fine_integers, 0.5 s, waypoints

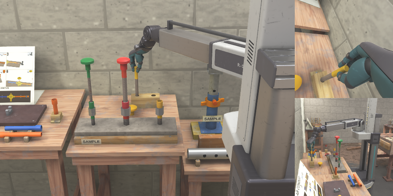R 773 511 963, -1 -1 -100, 75 66 -1, 8, tips 15 37 122, 23 60 122, 5 60 123, -8 29 64, -17 31 56. Base. Camera -830 449 1566, 90 1 -43, 0 -100 -2
77319,51103,96349,-12981,-28567,172,825,1530,3651,12150,2322,5988,12210,529,5963,12296,-757,2893,6415,-1652,3140,5606,0,0,0

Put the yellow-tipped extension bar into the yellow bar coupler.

75332,50359,102955,-10213,-29673,158,0,1584,5381,11399,2220,5224,12014,530,4761,11795,-780,2932,6312,-1595,3145,5656,-1,-6,1
